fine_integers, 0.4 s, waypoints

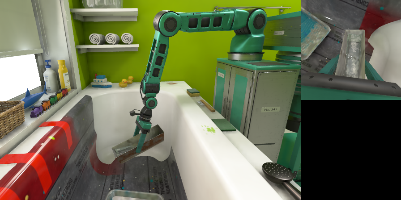R 876 29 173, 32 12 -94, 28 -96 -3, 84. Camera 836 904 753, -5 -94 -32, -100 6 -2
87579,2947,17316,-29908,-4218,-5122,8428

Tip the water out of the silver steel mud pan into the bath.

86091,-789,19811,-31030,-6569,-2469,7427
